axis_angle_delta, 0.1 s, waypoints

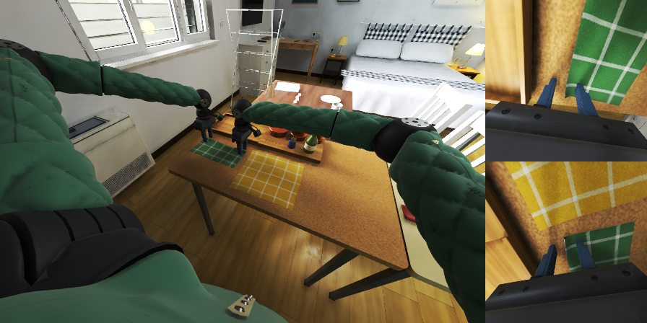R 674 345 14, -1 0 -100, -100 0 1, 38. L 673 556 14, -2 0 -100, -100 -1 2, 37. Base. Camera 135 48 528, 63 35 -69, 48 -88 0

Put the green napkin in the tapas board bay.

right position: -0.4 0.0 -0.2; gripper: 3.5
left position: -0.3 -0.2 -0.2; rotation: 0.11 -0.79 0.60 0.2; gripper: 3.5
base: 0.0 0.0 0.0
